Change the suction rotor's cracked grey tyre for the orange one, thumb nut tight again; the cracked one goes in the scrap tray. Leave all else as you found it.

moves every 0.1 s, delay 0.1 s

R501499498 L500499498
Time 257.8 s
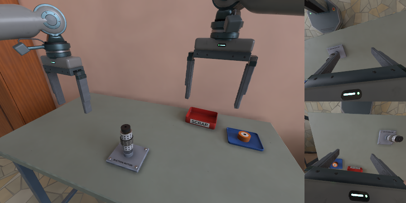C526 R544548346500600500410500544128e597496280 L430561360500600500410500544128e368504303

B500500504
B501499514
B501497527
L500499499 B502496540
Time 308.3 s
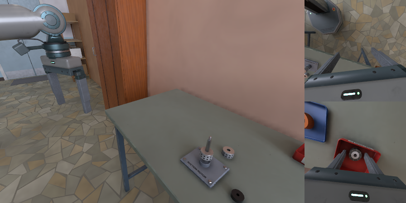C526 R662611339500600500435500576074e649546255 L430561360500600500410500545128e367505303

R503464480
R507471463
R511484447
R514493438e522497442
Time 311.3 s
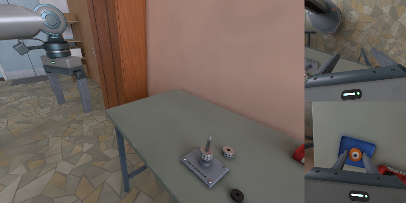C526 R674613289500600500435500576048e662551204 L430561361500600500410500545128e368504303

R499499499500500500490
R499499499500500500490
R499494499500500500490
R500485499
R493475503
R480467509e498484511
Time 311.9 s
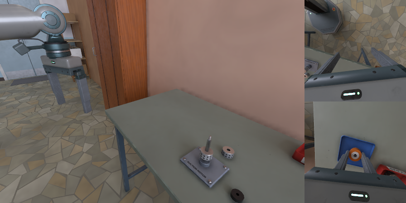C526 R674610289500600500435500576048e662550205 L430561361500600500410500545128e367504303

R463465516
R447465523
R435468528500499500500
R428471530
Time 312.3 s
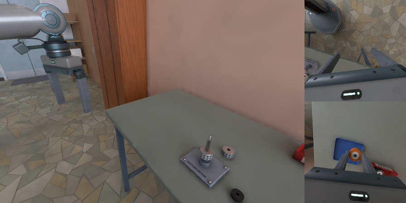C526 R660599295500600500435500576048e661544211 L430561361500600500410500545128e368504303

R426473532e492479542
R424475532
R424477532
R423478532500499501500
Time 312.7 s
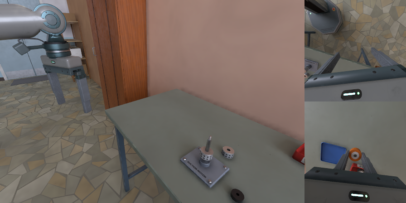C526 R637591306501600500435500576048e658538225 L430561361500600500410500545128e368504303

R423479532e480478555
R423480532e476477557
R423480532e472475557
R423481532
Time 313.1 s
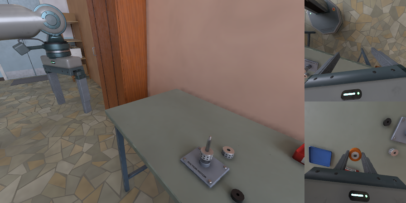C526 R613585316500600500434501575048e652531242 L430561361500600500410500545128e368504303

R423481533
R423482532500499501500
R424483533e456480557
R423484532
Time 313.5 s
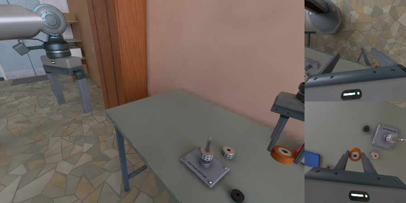C526 R589580327500600499434501575048e640524260 L430561361500600500410500545128e368504303

R423485533501499500500
R423486532
R428489530e445487547
R435492527e449490540
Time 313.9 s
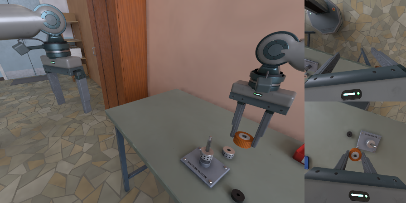C526 R565575337500600499433501574048e623518277 L430561360500600500410500545128e368504303

R448496521501499501500e458494531
R463500515
R477501509
hold
